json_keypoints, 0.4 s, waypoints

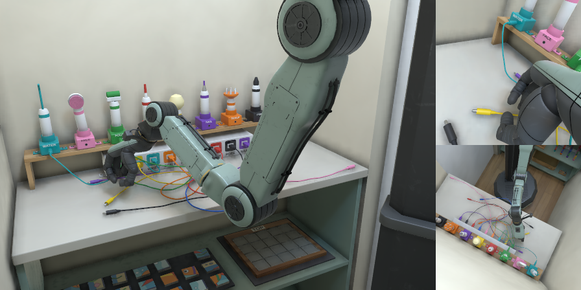R 665 -50 40, 4 24 -97, 99 -13 0, 7, tips 22 38 129, 24 75 130, 8 52 89, -13 49 80. Base. Camera -127 633 533, 51 -79 -35, -84 -54 -2
{"arm": {"points": [660.8, -78.9, 156.7, 651.8, -48.0, 40.3, 678.5, -51.5, 40.4], "thumb": [22.5, 37.5, 128.6], "index": [24.1, 74.8, 130.1], "middle": [7.7, 52.2, 89.5], "ring": [-13.4, 48.5, 79.7]}, "base": [0.0, 0.0, 0.000]}

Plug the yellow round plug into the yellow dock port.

{"arm": {"points": [675.4, -45.0, 131.4, 654.8, -20.1, 15.0, 681.3, -13.8, 14.8], "thumb": [22.5, 37.2, 128.7], "index": [24.0, 75.0, 130.2], "middle": [7.6, 52.2, 89.6], "ring": [-13.3, 48.5, 80.0]}}
